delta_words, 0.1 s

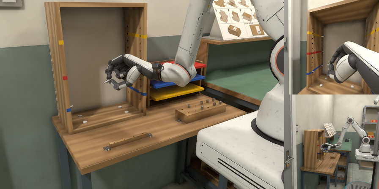R -132 277 898, -81 58 0, -43 -59 68, 0, tips 25 53 154, 26 79 156, 9 62 100, -14 58 89, -30 57 81. Base. Camera 480, 0 35 94, 100 0 0

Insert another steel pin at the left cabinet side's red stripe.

R left 49 up 13 near 4 tipnear 5 tipleft 7t499501500i500499499m500500500r500500500l501500500 B500500500
